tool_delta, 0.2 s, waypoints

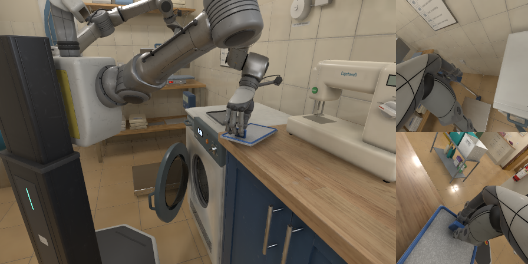R 145 255 685, 0 100 0, -62 0 -78, 4, tips 17 41 135, 25 62 136, 6 61 135, -11 74 131. L -105 -12 1333, 0 100 0, -45 0 -89, 104, tips 9 10 133, 25 -112 135, 6 -113 135, -11 -113 131. Camera 1211, 0 35 94, 100 0 0

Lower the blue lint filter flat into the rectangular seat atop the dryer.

R500500472500500500496t505525490i498489496m499490495r500500500 L500500500500500500500
